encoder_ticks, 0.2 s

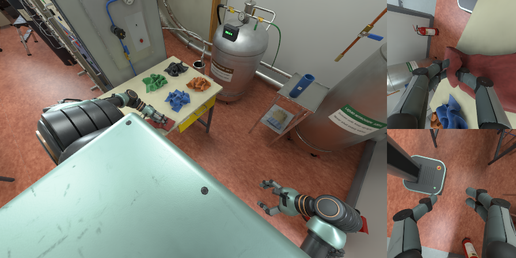R joints -12 6 126 34 -112 -1, 321 -155 892, -5 42 -90, 96 25 7, 55, tips 0 -36 145, 12 35 147, -12 36 147. L joints -24 59 69 122 -68 -116, 326 474 821, 27 -69 -68, -25 63 -74, 1, tips 0 9 145, 12 -8 147, -12 -10 147. Torso joints 772. Base. Head 40 60. Camera 103 45 1517, 38 32 -87, 64 -77 0
1907,2121,3487,2439,772,2042,55,0,-36,145,12,35,147,-12,36,147,1776,2724,2837,3437,1270,734,1,0,9,145,12,-8,147,-12,-10,147,772,0,0,2048,2504,2730

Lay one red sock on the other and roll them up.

1907,2121,3487,2439,772,2042,55,0,-36,145,12,36,147,-12,35,147,1715,2788,2945,3369,1369,831,47,0,35,146,12,-34,146,-12,-32,147,772,0,0,2048,2503,2730
